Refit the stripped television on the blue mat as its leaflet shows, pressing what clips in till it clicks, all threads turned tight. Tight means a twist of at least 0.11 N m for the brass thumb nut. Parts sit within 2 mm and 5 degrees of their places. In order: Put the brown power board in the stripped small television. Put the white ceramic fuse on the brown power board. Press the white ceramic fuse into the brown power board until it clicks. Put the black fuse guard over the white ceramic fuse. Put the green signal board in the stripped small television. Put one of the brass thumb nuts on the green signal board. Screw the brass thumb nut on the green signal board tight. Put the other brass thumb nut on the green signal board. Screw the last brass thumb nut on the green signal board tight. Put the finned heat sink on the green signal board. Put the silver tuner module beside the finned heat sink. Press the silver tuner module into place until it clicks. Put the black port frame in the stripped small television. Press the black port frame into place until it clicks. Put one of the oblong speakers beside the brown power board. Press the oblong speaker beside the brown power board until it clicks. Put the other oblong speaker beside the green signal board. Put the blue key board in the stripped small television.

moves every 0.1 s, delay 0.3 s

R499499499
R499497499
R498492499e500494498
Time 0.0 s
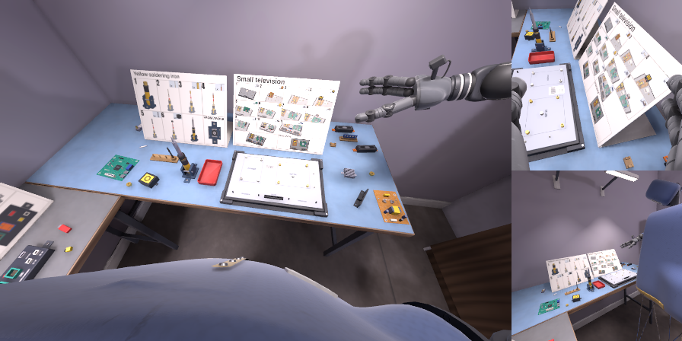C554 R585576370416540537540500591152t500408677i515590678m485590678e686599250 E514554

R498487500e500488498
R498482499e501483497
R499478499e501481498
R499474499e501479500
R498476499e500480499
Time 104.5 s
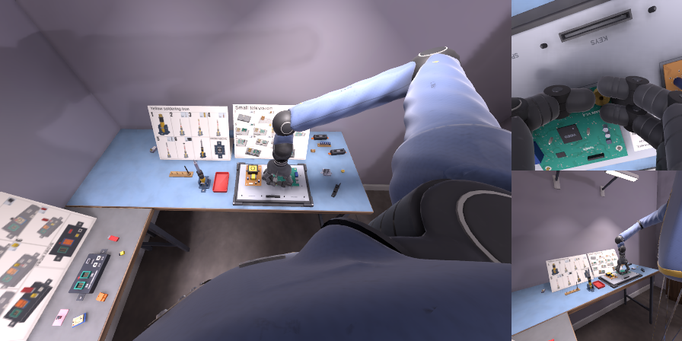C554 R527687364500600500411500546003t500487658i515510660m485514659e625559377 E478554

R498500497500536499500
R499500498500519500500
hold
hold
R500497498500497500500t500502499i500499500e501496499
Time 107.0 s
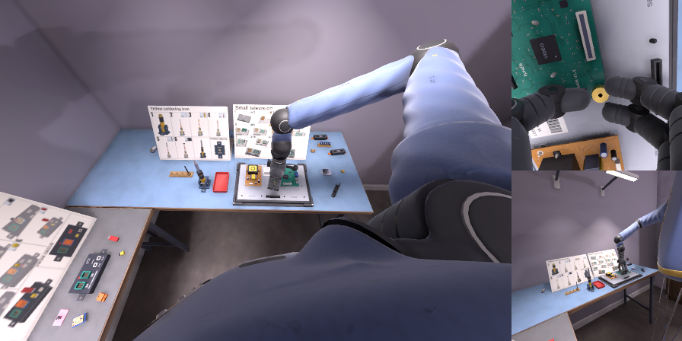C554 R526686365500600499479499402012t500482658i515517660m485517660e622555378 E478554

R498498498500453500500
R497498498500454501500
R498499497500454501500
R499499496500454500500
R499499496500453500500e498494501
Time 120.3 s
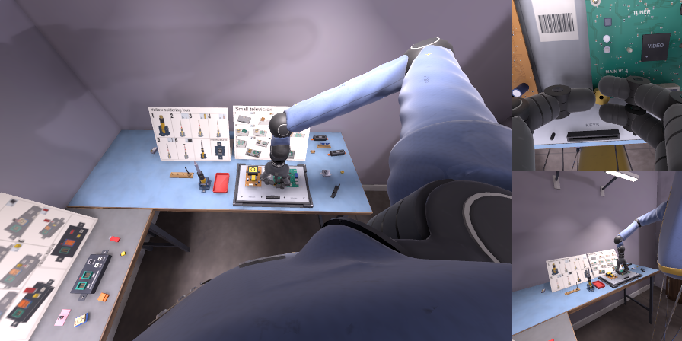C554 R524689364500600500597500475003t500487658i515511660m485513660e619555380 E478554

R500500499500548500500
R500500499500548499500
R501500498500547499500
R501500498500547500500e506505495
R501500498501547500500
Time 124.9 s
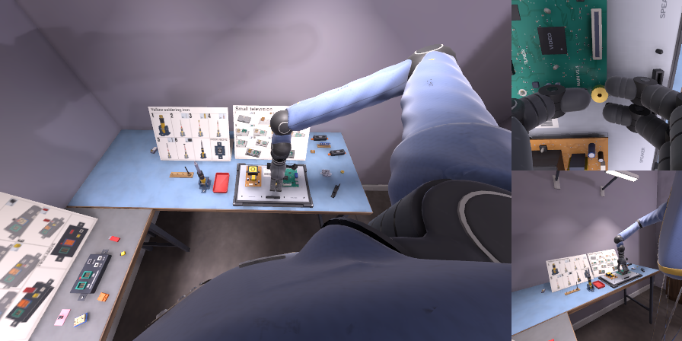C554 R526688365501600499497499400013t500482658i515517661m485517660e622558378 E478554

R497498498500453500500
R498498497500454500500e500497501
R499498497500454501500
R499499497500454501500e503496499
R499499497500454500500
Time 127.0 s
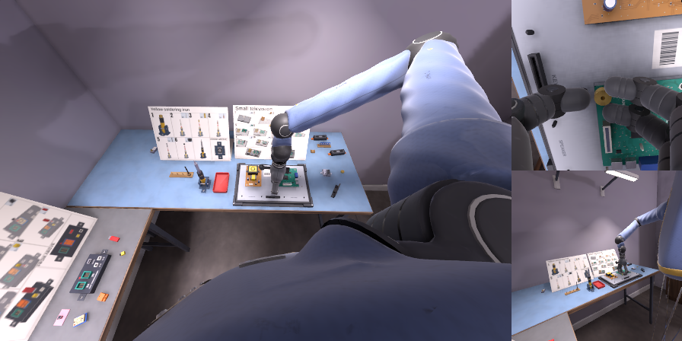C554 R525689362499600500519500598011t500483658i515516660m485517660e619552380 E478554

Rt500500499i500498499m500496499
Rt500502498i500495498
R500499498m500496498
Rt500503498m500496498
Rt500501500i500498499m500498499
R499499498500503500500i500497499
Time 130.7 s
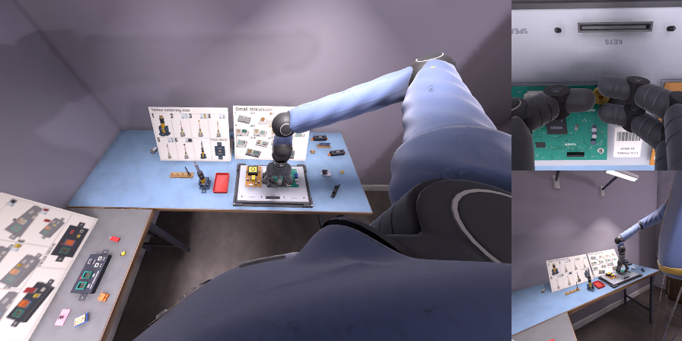C554 R527689363500600499402500519002t500487657i515511659m485513659e625563376 E478554

R498500497500545499500e502505499
R498500497500543500500
R498500497500529500500
R499500497500511500500
hold
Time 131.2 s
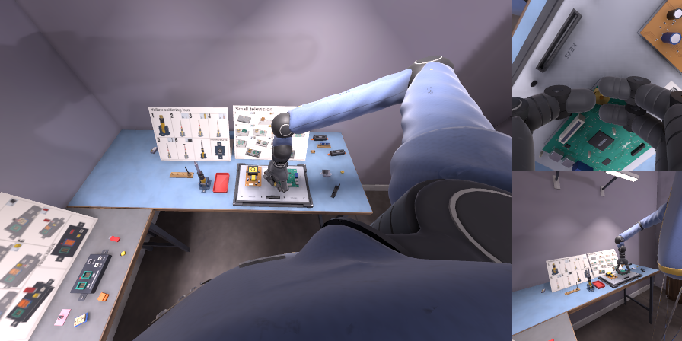C554 R526689363500600500453500588002t500487657i515511659m485513659e625564376 E478554

hold
R500497498500496500500t500501500m500498500
R500495498500491500500t500499500i500501500m500500501
R500496498500477500500t500495501i500505501m500502500e503495499
R500497499500462500500t500494501i500506501m500504500e502493500
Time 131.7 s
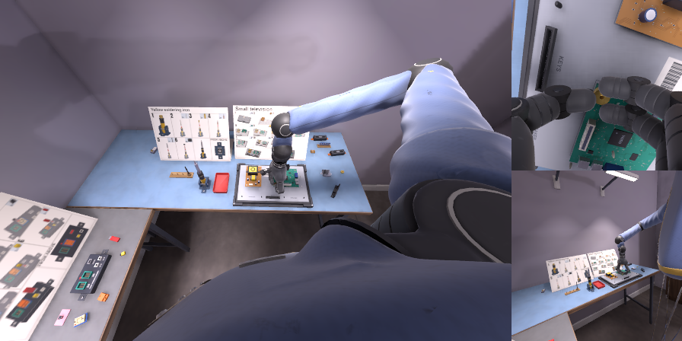C554 R526689362500600500478500597002t500488657i515511659m485514659e625565375 E478554

R500498501500456500500t500495501
R500498501500454500500m500504501
R499498501500453500500m500504501e503498499
R499498501500453501500m500504501
R499498500500453501500m500505502e502494499
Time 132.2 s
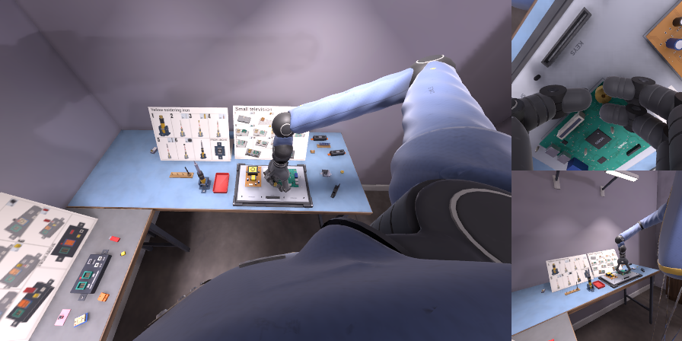C554 R526688362500600500432500573010t500483658i515516660m485514659e625563376 E478554

R500498500500453500500m500501501
R499498501500454500500m500499500
R499499501500454500500
R499499501500454500500e499496501
R498499501500454500500
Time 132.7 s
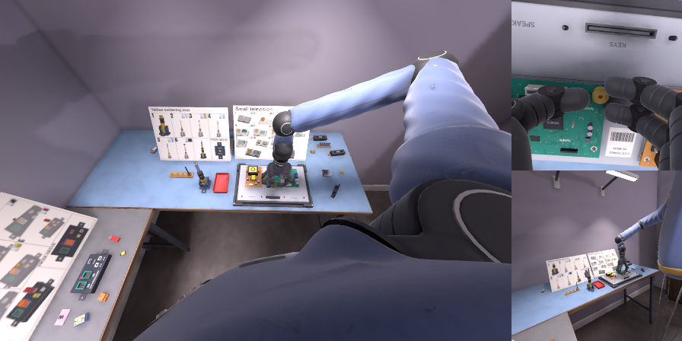C554 R527688363500600499400500491014t500481658i515517660m485519660e625561376 E478554

R497498500500454500500
R498498500500454500500e500496501
R498499500500454501500
R497499499500453501500
R497499499500454500500e498497502
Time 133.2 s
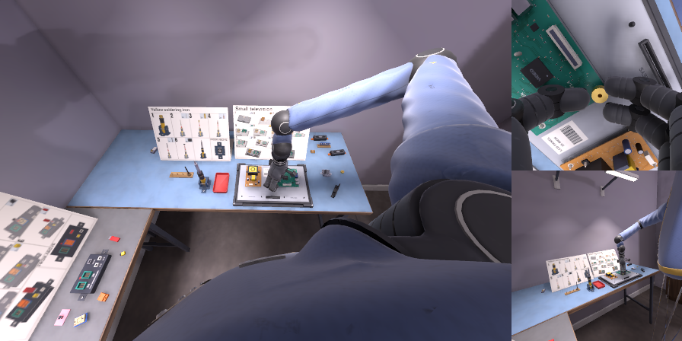C554 R526688364500600499445500417014t500481658i515517660m485518660e623560377 E478554

R497498499500454500500
R497498498500454500500e499495502
R498499497500454500500
R498499498500454501500
R498498498500453501500e502496499
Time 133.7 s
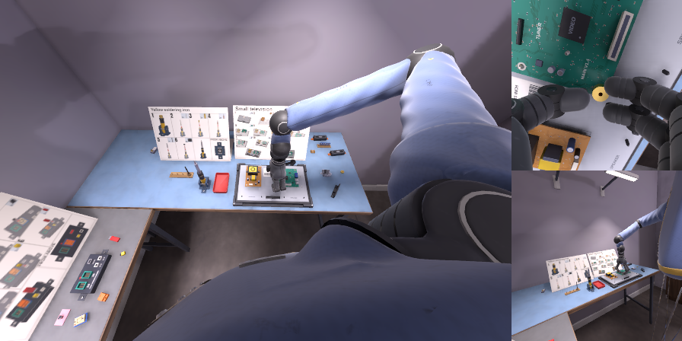C554 R525688365500600499531499405014t500481658i515517660m485518660e621558379 E478554

R499498497500453500500
R499499496500453500500
R499500496500454500500e501498500
R500499497500454501500e502495498
R500498497500454501500
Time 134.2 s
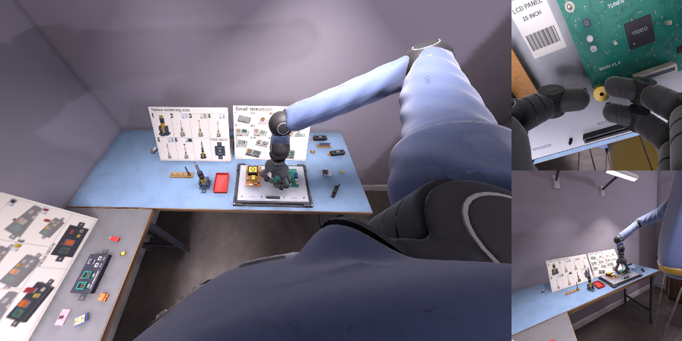C554 R524688364500600500594500466014t500481658i515517660m485518660e619556380 E478554

R501498496500454500500
R500498497500454500500e502497499
R500499497500454500500
R501501498500455500500
R502503498499455500500e504500498
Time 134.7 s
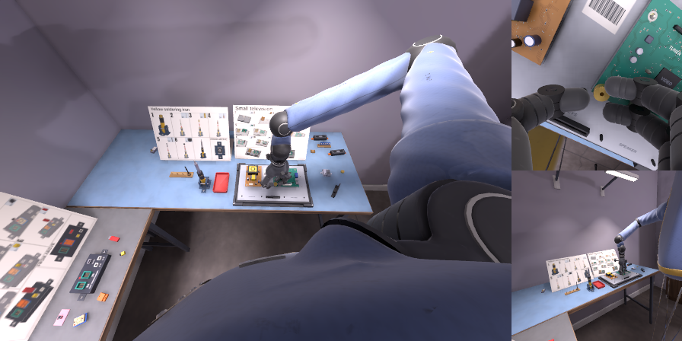C554 R525687363500600501585500552014t500481658i515517660m485518660e619554380 E478554

R501502499500467500500
R500500499500486500500
hold
hold
R499499498t500501500i500499500m500499500
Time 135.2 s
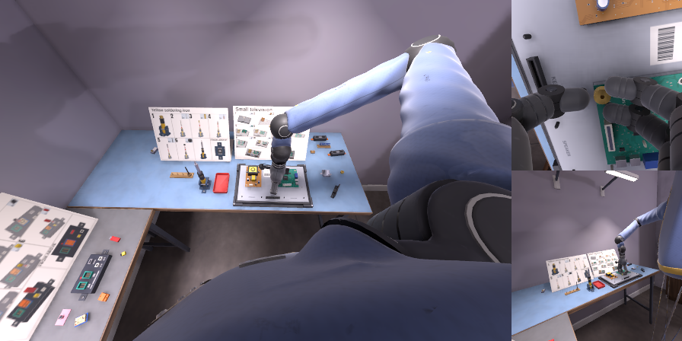C554 R525690362500600500521500598014t500481658i515517660m485518660e619554380 E478554

Rt500505500i500495500m500495500
hold
Rt500504500i500501500m500495500
Rt500503500i500501499m500494499
Rt500503500m500494499
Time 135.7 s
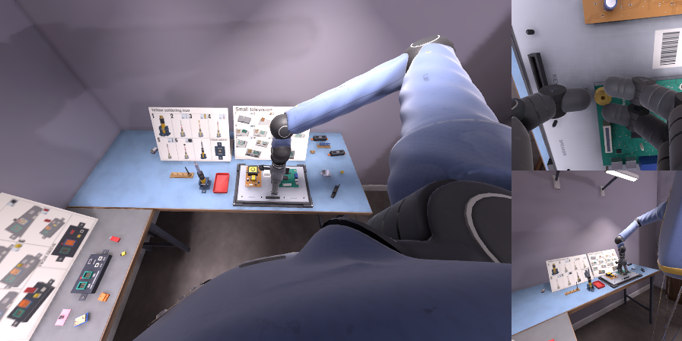C554 R525690362500600500518500598009t500484658i515515660m485516660e619554380 E478554

Rt500503500m500499499
Rt500500499i500499500m500498499
Rt500501498i500497499m500496498
R499499499500507500500
R498499499500519500500e503501499
R498499499501531500500
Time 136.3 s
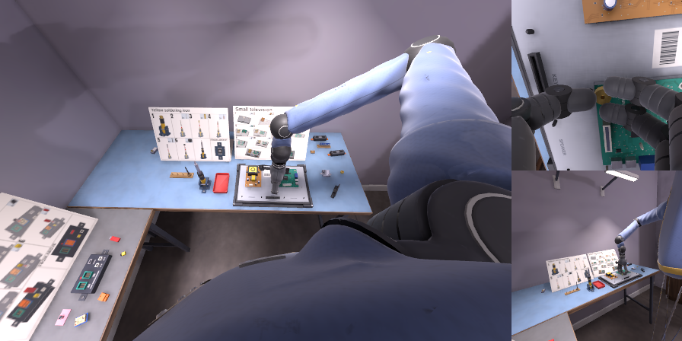C554 R525690362500600500518500598005t500488658i515516660m485514661e619554380 E478554

R497499499501540500500
R497499499500544500500e502502499
R498499499500545500500
R498499500500546499500
R499499500500546499500
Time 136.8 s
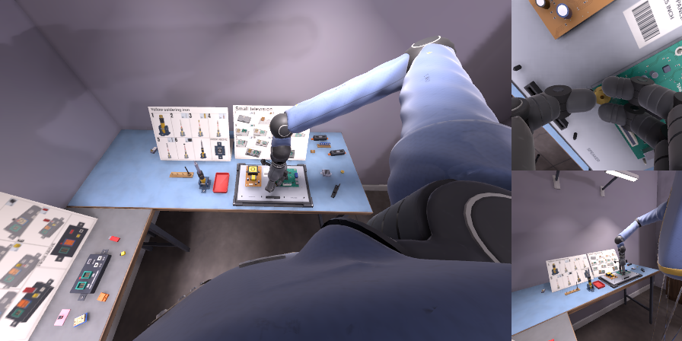C554 R525689363500600500565500576003t500488657i515514659m485513660e619554380 E478554

R499499500501547500500e502504497
R499499500501548500500
R499499500500548500500
R500499500500548499500e504505498
R500499499500547499500
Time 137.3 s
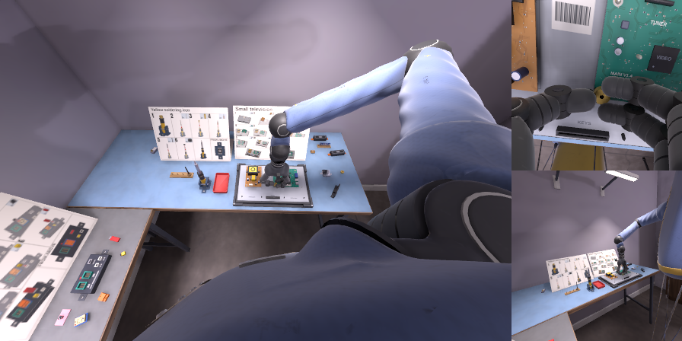C554 R524690364500600500600500497003t500488657i515514660m485512660e619556380 E478554

R500499499501547499500e505504498
R501499499501548499500
R501499498500548500500e505503496
R501499498500548500500
R501499498500548499500
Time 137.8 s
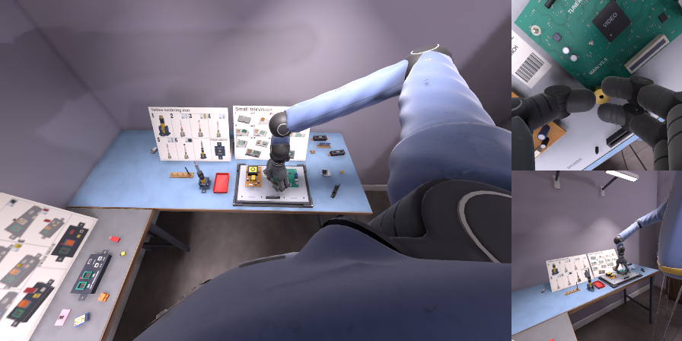C554 R525690365500600500558500418003t500487657i515514659m485512660e620558379 E478554

R501499498500547499500e504504497
R501499498500548500500
R501499497501548500500
R501499497500547499500e504504497
R501500497500547499500
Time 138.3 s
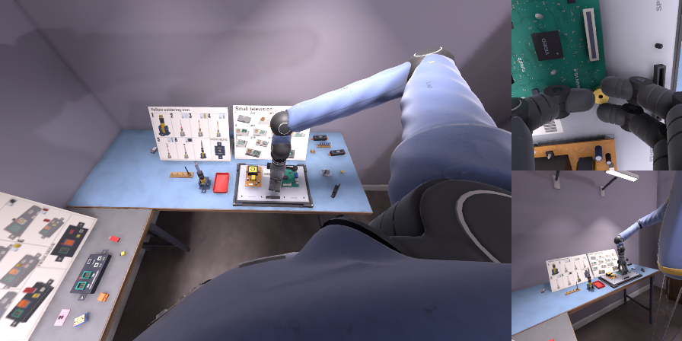C554 R526689365500600499470499405003t500487657i515513659m485511660e622560378 E478554

R501500496500546499500e505503497
R501500496500538500500e505503496
R500500497500520500500e504503497
hold
hold
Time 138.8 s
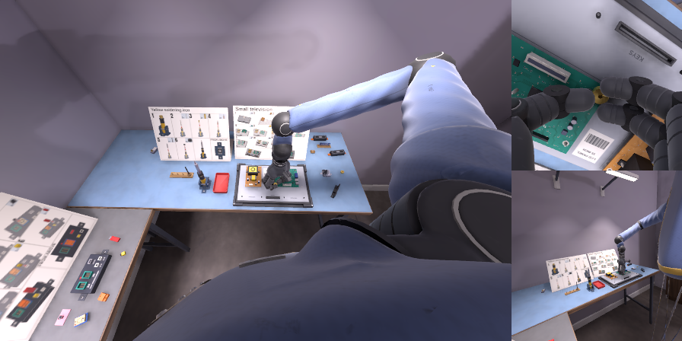C554 R527689364500600499407500463003t500486658i515513659m485511660e625562376 E478554

R500498498500497500500
R500496498500491500500t500501500i500501501m500500499
R499496499500476500500t500496500i500504501m500504500
R499497499500461500500t500492501i500507501m500508500e500497500
R497498499501455501500m500509501
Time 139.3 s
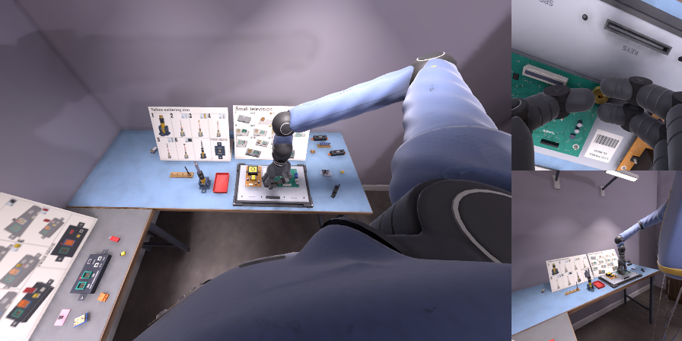C554 R527689364500600499404499471003t500487658i515513659m485511660e625562376 E478554

R496499499501455503500m500508501e507498496
R496499499500456504500t500498500m500503500e511498494
R496499499500457505500i500501500e512496493
R496499497500457504500m500499500
R497499496499457504500
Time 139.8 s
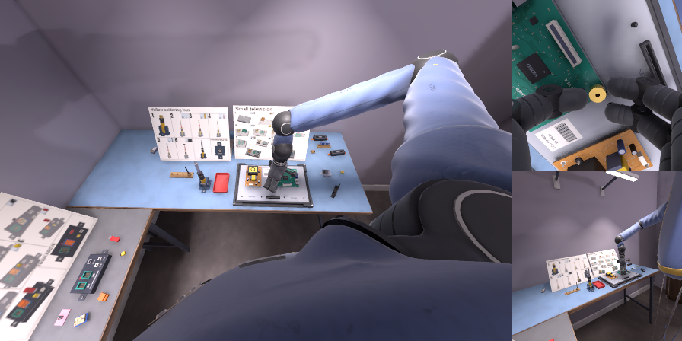C554 R526688364498600499450498413018t500479659i515519660m485521660e625560376 E478554

R497499495498457504500
R499501495498455503500e498496501
R500502496499454501500
R500501498500467500500
R500500498500487500500
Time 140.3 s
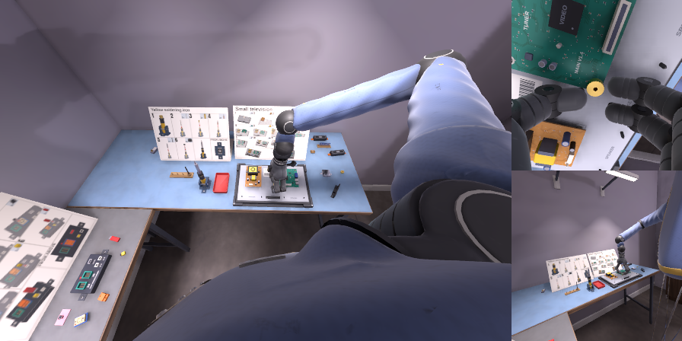C554 R524689363493600493532496405019t500478659i515520660m485520660e628560374 E478554

hold
R500499499500500500500
hold
Rt500502500i500498500m500498500
Rt500505500i500495500m500495500
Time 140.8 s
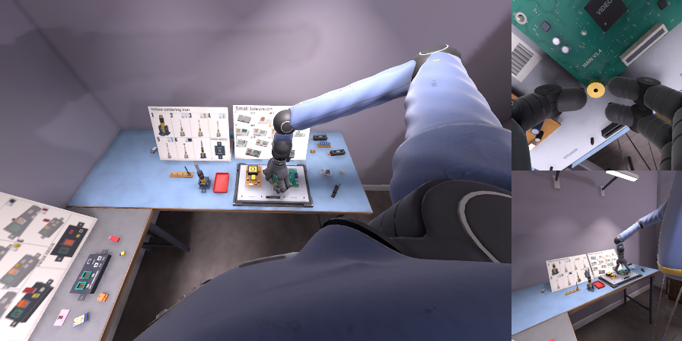C554 R524689362496599491566496425019t500478659i515520660m485520660e625558377 E478554

R500501499m500495500
Rt500504500i500495500m500495500
Rt500498500i500499500m500495500
Rm500495500
Ri500501500m500495500
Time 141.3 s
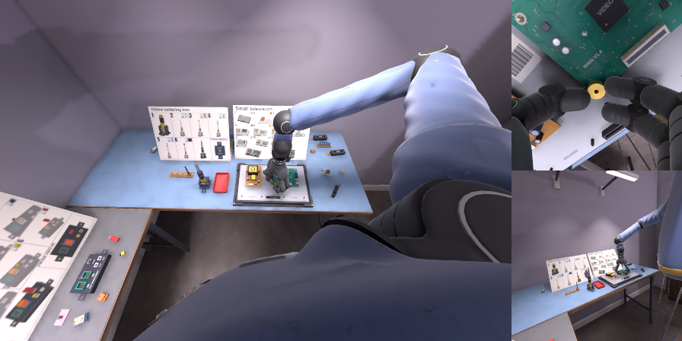C554 R524690362496599490566495425011t500482659i515516660m485516660e625558377 E478554

Rm500495500
Rt500505498i500496498m500498498
R499499499500505500500t500509496i500492497m500496497
R499499499500511500500i500494497
R499499499500515500500t500507497i500493497m500497498
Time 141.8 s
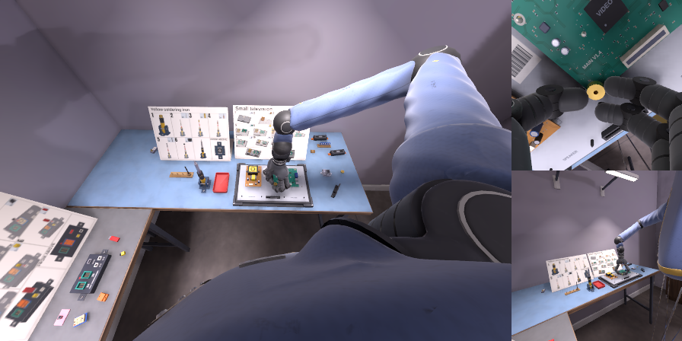C554 R524690362496599490566495425010t500480659i515516660m485508660e625558377 E478554

R500499499500517500500t500508496i500492496m500497498
R500498499501519500500t500509495i500490495m500497498
R500499499501519500500t500511494i500489495m500496498e506501495
R500499499500513500500t500512493i500488494m500496498
Rt500513493i500487494m500496498
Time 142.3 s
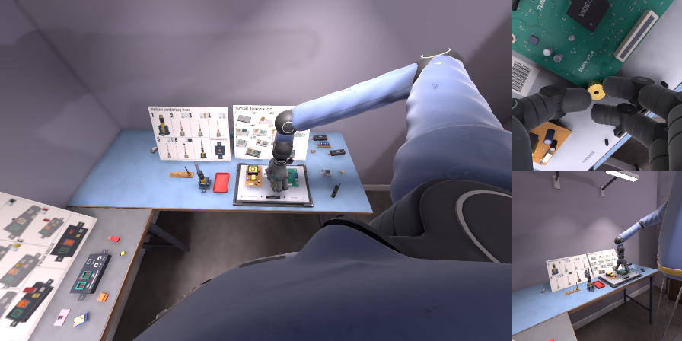C554 R524690363494599492545495411004t500483658i515515660m485504657e627559375 E478554

Ri500487493
hold
Ri500486493
R500499498500506500500
R500499498500514500500
R500499498500518500500
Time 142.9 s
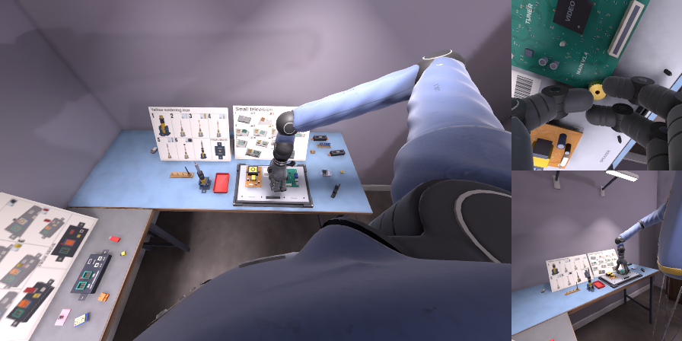C554 R524691363492599493531495405000t500485657i515515660m485500654e628560374 E478554

R500499498500518500500
R501499498500518500500
R501499498500519499500
R500499498500519499500e504501498
R500499498501519500500
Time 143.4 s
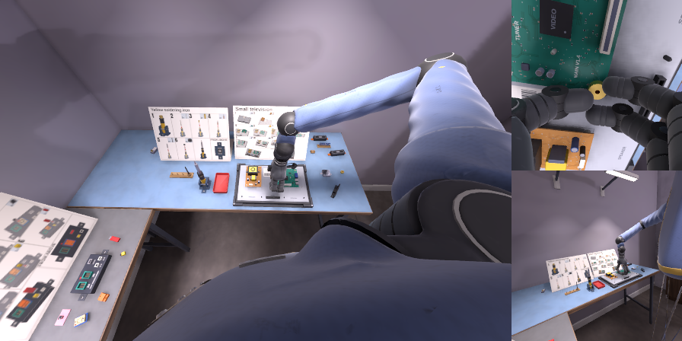C554 R523691363491599495507495400000t500485657i515515660m485500654e629561373 E478554

R500499498501519500500
R500499498500519500500
R500499497500513500500
R500499497500506500500
hold
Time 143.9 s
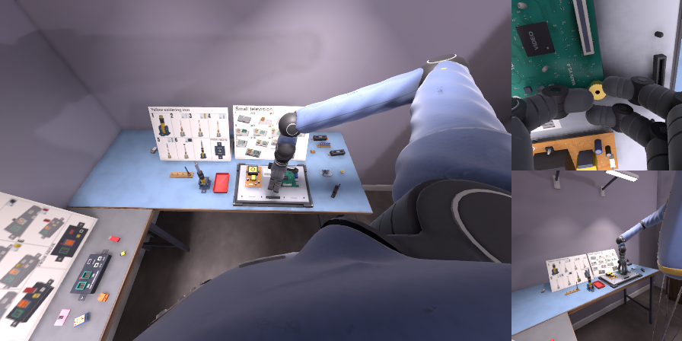C554 R524690364490599498472496404000t500485657i515515660m485500654e631562372 E478554

hold
R500499497500505500500e502500498
R500499497500510500500e504499498
R500500497500511500500
R500499497500510500500
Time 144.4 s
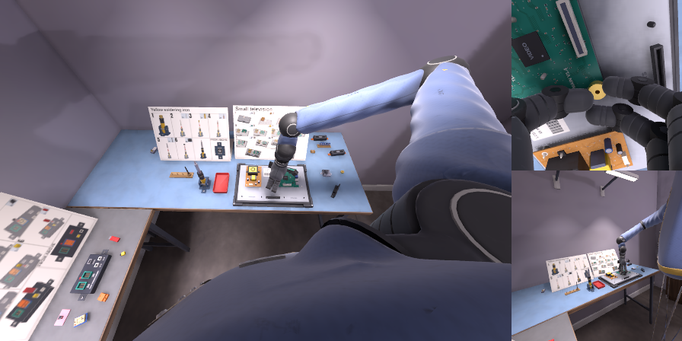C554 R524690364490599499461495408000t500485657i515515660m485500654e631563372 E478554

R500499497500507500500
hold
hold
Rt500508496i500489494
R500498497t500503499i500496498m500499500
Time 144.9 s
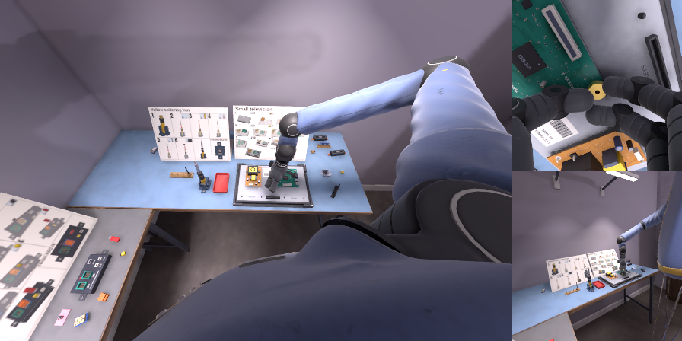C554 R524690365490599501446495416000t500485657i515515660m485500654e631563372 E478554

Rt500499500i500501500m500501500
R499498497t500498500i500502500m500503500
Rt500497499i500503500m500504500
R500498497t500497499i500504499m500505500
Rt500494501i500506500m500514503
Rt500494501i500502500m500515504
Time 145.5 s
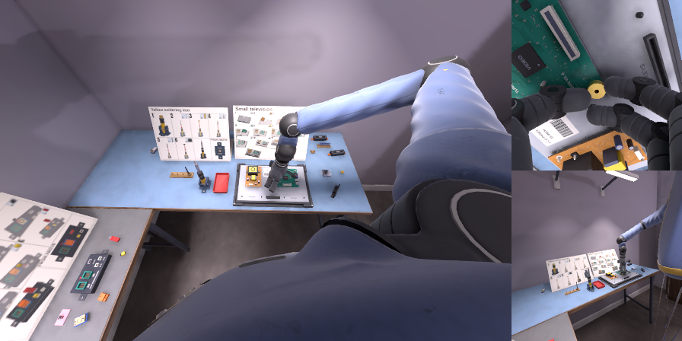C554 R524690365490599501446495416004t500483658i515517660m485501654e631563372 E478554

Rt500496501m500512504
Rt500501500m500507503
R499498499
R499495498
R500491498
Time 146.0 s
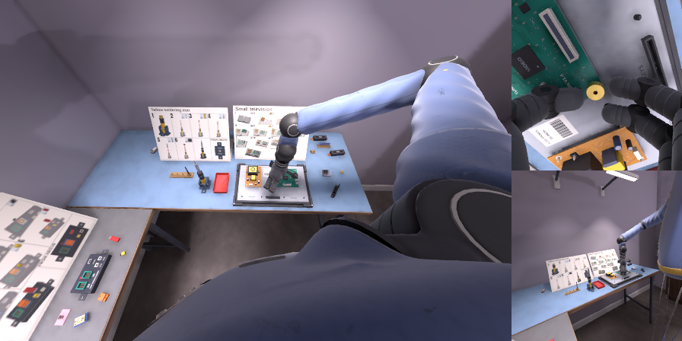C554 R524690364490599501446495416021t500476658i515521660m485517658e632563372 E478554

R500485498
R502480499
R515481503501501499500e516488488
R530485507504502498500e528488479
R544490510509503496500
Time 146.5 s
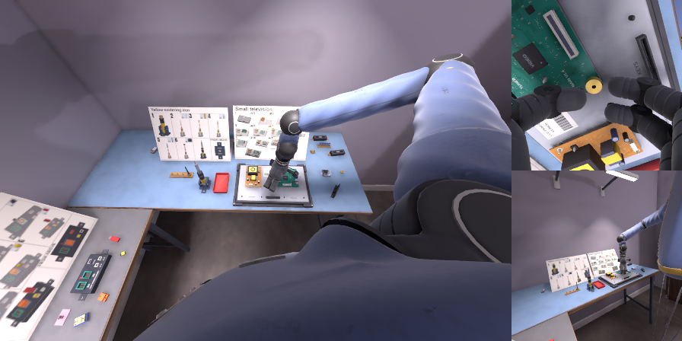C554 R524685364490599501446495416020t500478658i515520660m485519660e632561371 E478554

R554495512514505493500
R557497513515507493500
R557498514514507495500e541500456
R558499514513507495500e542499453
R559500514512508495500e542501449
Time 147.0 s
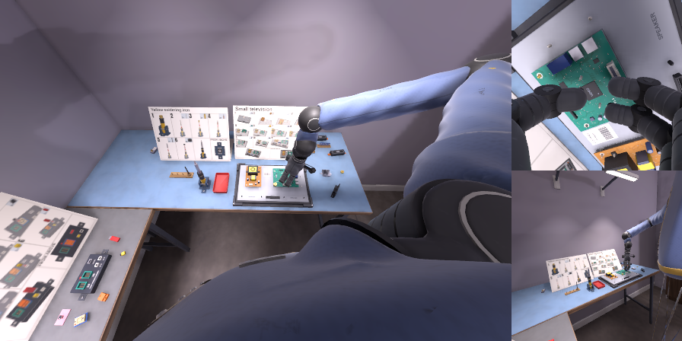C554 R546680370497599517441512420019t500478658i515520660m485520660e647556360 E478554

R558500514512508496500e539502444
R559500514513507495500e536500444
R558499514513507494500e532500446
R557498515509507495500
R551500514496506500500
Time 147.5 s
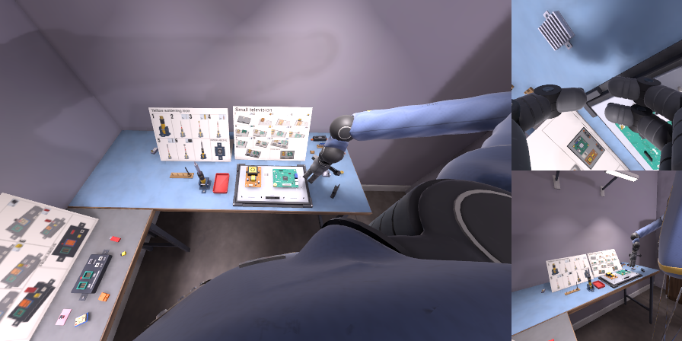C554 R579680379509592538432533435019t500478658i515520660m485520660e669557334 E478554

R544500513483505505500
R541502513477504508500
R539505513475504510500
R534509512476503510500
R523516508484502507500
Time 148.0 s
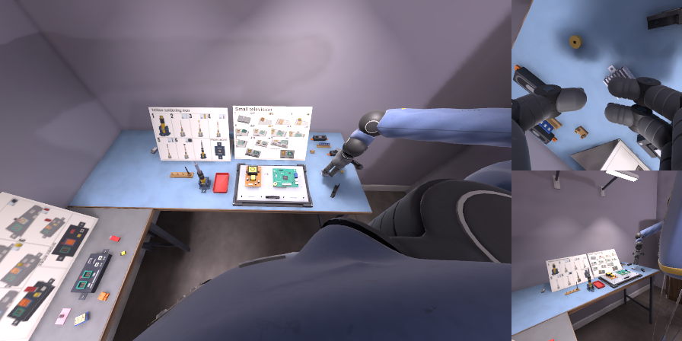C554 R608681387513595529425528440019t500478658i515520660m485520660e681555311 E478554

R512519504493502503500
R504511500498501501500
hold
hold
hold
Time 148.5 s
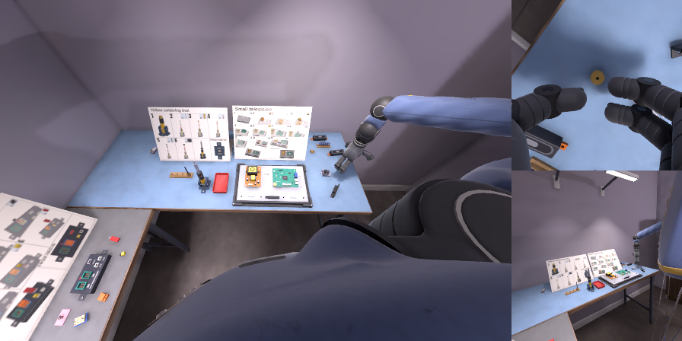C554 R621690391500600499421500439019t500478658i515520660m485520660e680555313 E478554

hold
hold
hold
R500498500
hold
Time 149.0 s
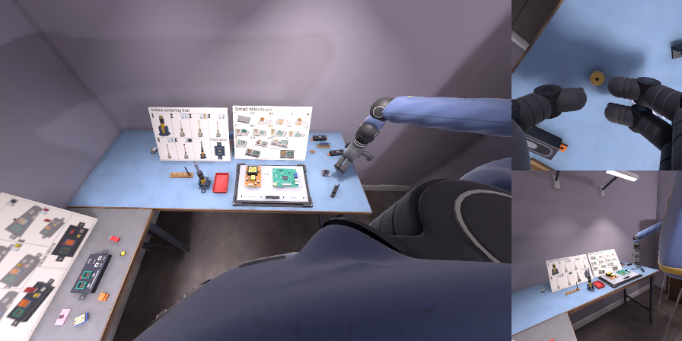C554 R621690391500600500421500439019t500478658i515520660m485520660e680555314 E478554

R499499499
hold
Rt500501500i500499500
R499502498
R499509497
R499513497
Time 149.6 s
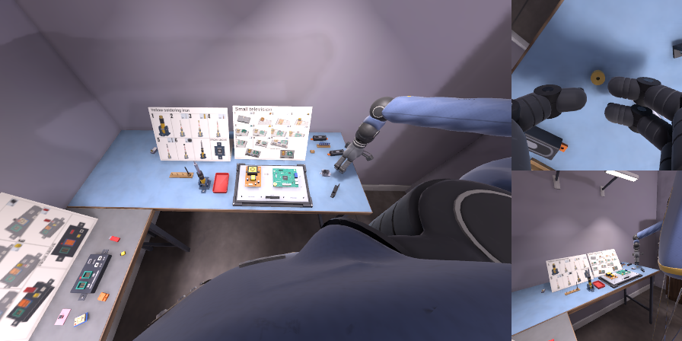C554 R621690391500600500421500439019t500478658i515520660m485520660e679555314 E478554

R499512498
R499510498
R499508499
R499504499
hold
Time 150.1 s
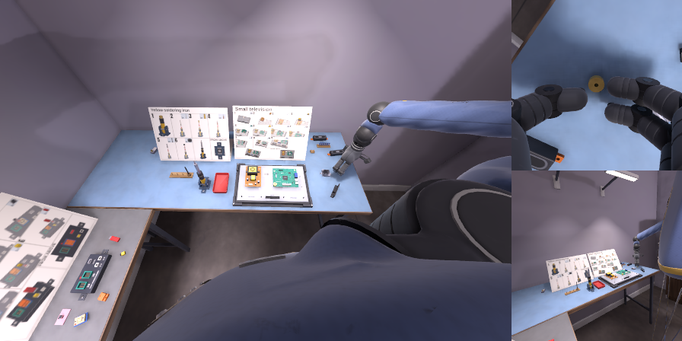C554 R621695391500600500421500439018t500479658i515519660m485520660e678556316 E478554

R500499499
hold
Rt500501500i500499500m500499500
Rt500504500i500495500m500495500
hold
Rt500504500i500495500m500495500
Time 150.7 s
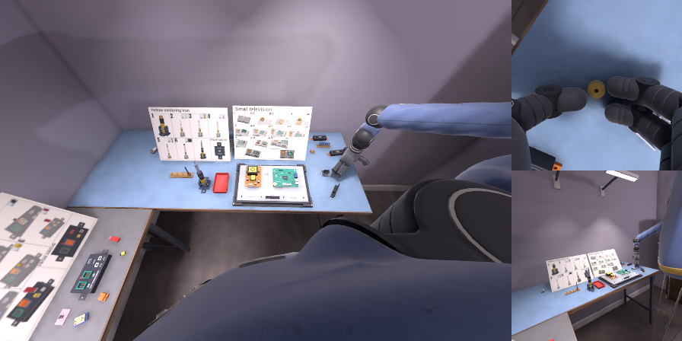C554 R621698391500600500421500439018t500479658i515519660m485520660e678556317 E478554

Rt500503500i500495500m500495500
Rt500498500i500500499m500495500
Ri500500499m500495500
Rm500495500
Rt500502500i500499500m500501500
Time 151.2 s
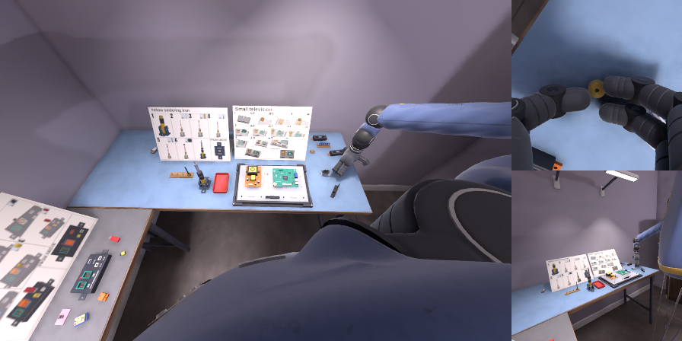C554 R621698391500600500421500439009t500483659i515515661m485513660e678556317 E478554

Rt500504499i500497499m500500499
Rt500506497i500495498m500498498
Rt500506497
Ri500494498
Rt500505498
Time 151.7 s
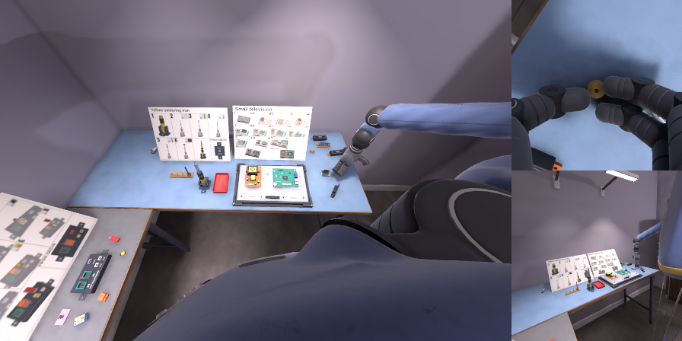C554 R621698391500600500421500439008t500482658i515515660m485510659e678556317 E478554

Ri500493497m500499500
Rt500505498
hold
hold
hold
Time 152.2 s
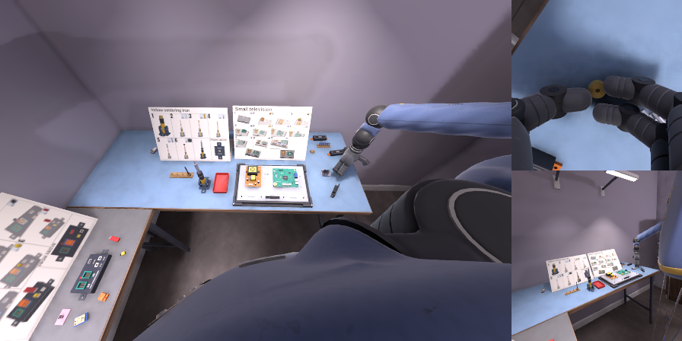C554 R621698391500600500421500439005t500483658i515516661m485507658e678556317 E478554

hold
R499493498
R499487498
R498480499t500505498i500491496m500499500
R495475499
R484470499500501499500
